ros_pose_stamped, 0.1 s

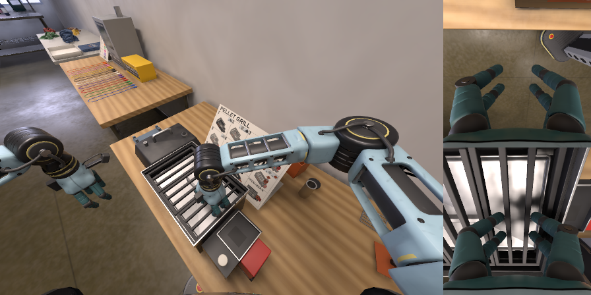R 341 33 167, 1 1 -100, -72 -70 -1, 41, tips 19 -28 130, 19 29 131, -19 29 131, -19 -28 131. L 352 392 209, 0 0 -100, -72 -70 0, 44, tips 19 30 131, 19 -30 131, -19 -30 131, -19 30 131. Base. Head 0 47. Camera 133 2 661, 68 0 -73, 0 -100 0
right_pose: {position: {x: 0.3411, y: 0.0328, z: 0.1671}, orientation: {x: -0.922, y: 0.388, z: -0.001, w: 0.005}}
right_gripper: {position: 0.0407}
right_thumb: {thumb_x: 0.0188, thumb_y: -0.0278, thumb_z: 0.1304}
right_index: {index_x: 0.0186, index_y: 0.0291, index_z: 0.1307}
right_middle: {middle_x: -0.0186, middle_y: 0.0289, middle_z: 0.1308}
right_ring: {ring_x: -0.0186, ring_y: -0.0277, ring_z: 0.1311}
left_pose: {position: {x: 0.3519, y: 0.3917, z: 0.2091}, orientation: {x: 0.921, y: -0.390, z: 0.001, w: 0.002}}
left_gripper: {position: 0.0440}
left_thumb: {thumb_x: 0.0187, thumb_y: 0.0303, thumb_z: 0.1307}
left_index: {index_x: 0.0186, index_y: -0.0299, index_z: 0.1307}
left_middle: {middle_x: -0.0186, middle_y: -0.0302, middle_z: 0.1309}
left_ring: {ring_x: -0.0186, ring_y: 0.0300, ring_z: 0.1311}
base: {forward: 0.0000, left: 0.0000, turn_left: 0.000}
head: {pan: 0.001, tilt: 0.820}

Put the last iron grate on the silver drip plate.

right_pose: {position: {x: 0.3401, y: 0.0328, z: 0.1684}, orientation: {x: -0.922, y: 0.388, z: -0.001, w: 0.005}}
right_gripper: {position: 0.0436}
right_thumb: {thumb_x: 0.0188, thumb_y: -0.0298, thumb_z: 0.1304}
right_index: {index_x: 0.0186, index_y: 0.0301, index_z: 0.1306}
right_middle: {middle_x: -0.0186, middle_y: 0.0299, middle_z: 0.1306}
right_ring: {ring_x: -0.0186, ring_y: -0.0302, ring_z: 0.1310}
left_pose: {position: {x: 0.3520, y: 0.3915, z: 0.2094}, orientation: {x: 0.921, y: -0.390, z: 0.001, w: 0.002}}
left_gripper: {position: 0.0445}
left_thumb: {thumb_x: 0.0187, thumb_y: 0.0298, thumb_z: 0.1308}
left_index: {index_x: 0.0186, index_y: -0.0302, index_z: 0.1308}
left_ring: {ring_x: -0.0186, ring_y: 0.0299, ring_z: 0.1311}
